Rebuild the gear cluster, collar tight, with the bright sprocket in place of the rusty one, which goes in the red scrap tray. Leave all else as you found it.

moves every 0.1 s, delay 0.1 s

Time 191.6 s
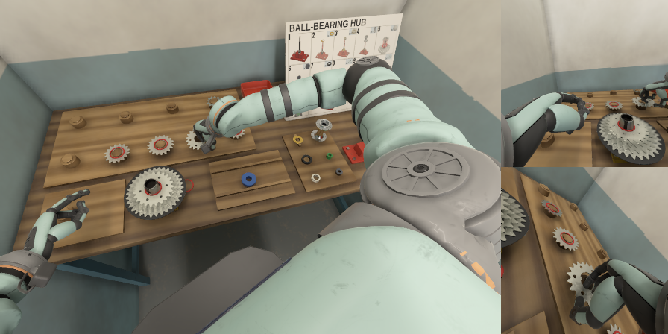C558 R473631356498600499429499571010t515523591i515554592m505537556e561564343 L427608288546571553561518423000t527434580i524408602m504466554e426617182

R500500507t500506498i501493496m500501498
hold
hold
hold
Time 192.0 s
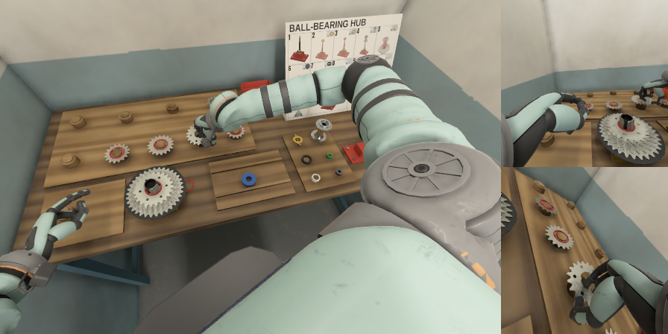C558 R473631359498600499429499571010t515523591i515554592m505538554e561563343 L427609288546571553561518423000t527434580i524408602m504466554e426617182

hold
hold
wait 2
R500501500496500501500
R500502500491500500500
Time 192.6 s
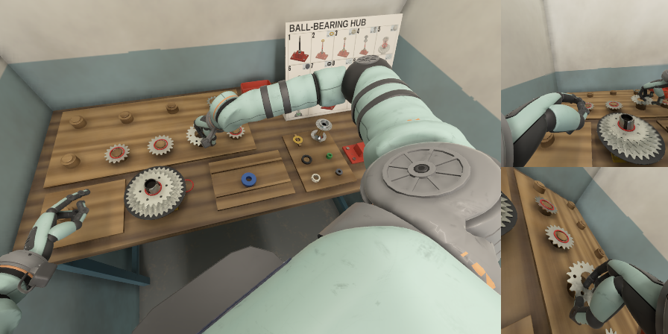C558 R473631359498600498429500571010t515523591i515554591m505538554e561563343 L427609288546571553561518423000t527434580i524408602m504466554e426617182

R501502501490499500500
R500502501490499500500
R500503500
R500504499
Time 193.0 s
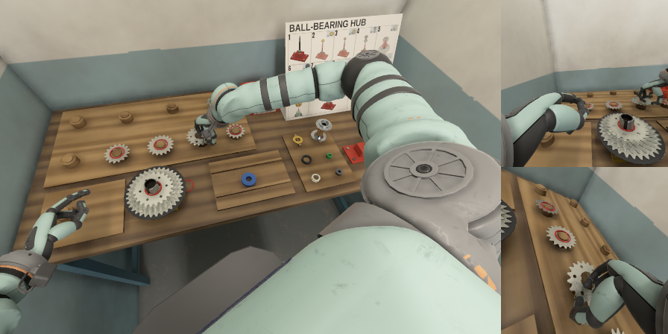C558 R473632359498599483429510569010t515523591i515554591m505538554e560561343 L427609288546571553561518423000t527434580i524408602m504466554e426617182

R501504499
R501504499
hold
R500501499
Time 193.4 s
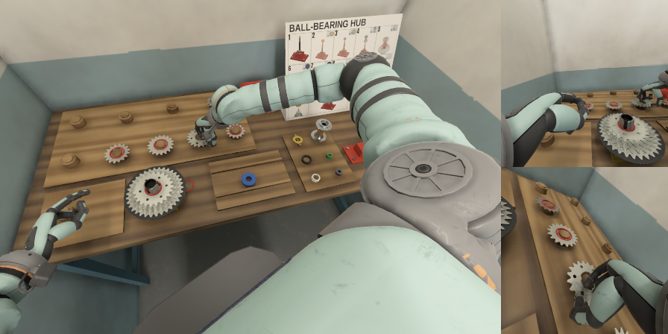C558 R473634359498599483429510569010t515523591i515554591m505538554e559562343 L427609288546571553561518423000t527434580i524408602m504466554e426617182

hold
R501500499
R501500499
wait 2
Rt500503499i501496499
Rt500501500i500499500
